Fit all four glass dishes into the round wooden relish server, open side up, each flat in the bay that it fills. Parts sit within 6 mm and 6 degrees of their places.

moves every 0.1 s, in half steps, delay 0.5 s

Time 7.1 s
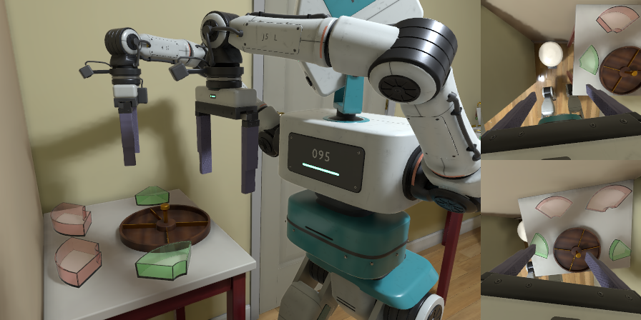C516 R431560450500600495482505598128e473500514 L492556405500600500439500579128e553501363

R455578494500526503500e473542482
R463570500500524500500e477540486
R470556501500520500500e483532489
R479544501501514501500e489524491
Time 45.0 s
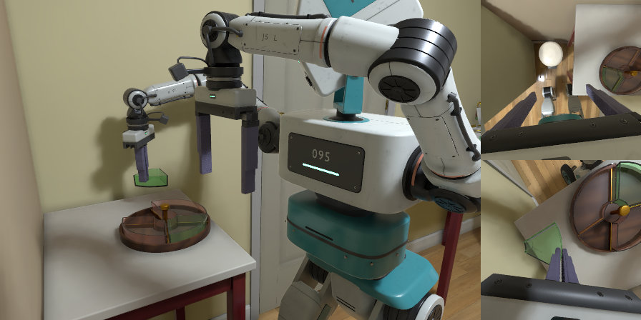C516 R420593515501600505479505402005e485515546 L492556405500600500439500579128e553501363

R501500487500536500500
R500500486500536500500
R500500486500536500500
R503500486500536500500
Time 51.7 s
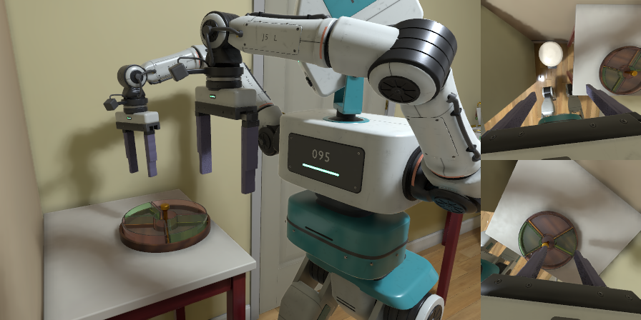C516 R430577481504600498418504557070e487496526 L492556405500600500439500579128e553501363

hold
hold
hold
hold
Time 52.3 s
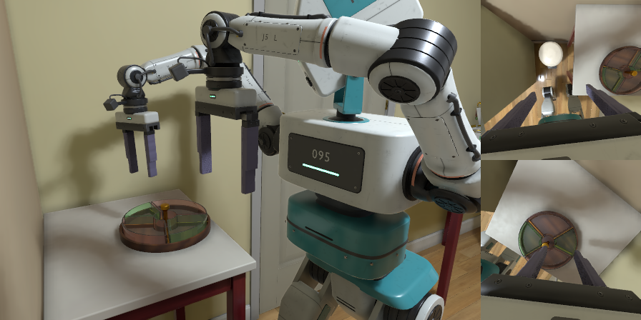C516 R430578481504600498418505557070e487496526 L492556405500600500439500579128e553501363

done
